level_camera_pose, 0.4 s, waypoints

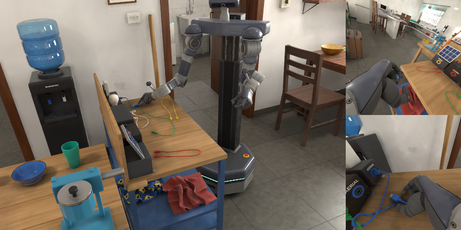R -279 801 1724, -73 67 -17, -22 0 98, 17, tips 14 25 125, 15 69 126, 7 44 69, -10 42 61, -22 40 55. L 295 664 1343, -81 57 -13, -16 0 99, 12, tips 17 -28 107, 18 -67 107, 6 -43 74, -10 -40 66, -22 -40 59. Base. Camera 815, -3 46 89, 100 6 0
R430700681427567483478500598017t500500500i500500500m500500500r500500500l500500500 L574666586419557487484500599012t500500500i500500500m500500500r500500500l500500500 B500500500

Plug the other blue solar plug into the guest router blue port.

R430700681427567483478500597017t501500500i500499500m500500504r500499503l500499504 L574666586419558486483499599013l501500499 B500500501
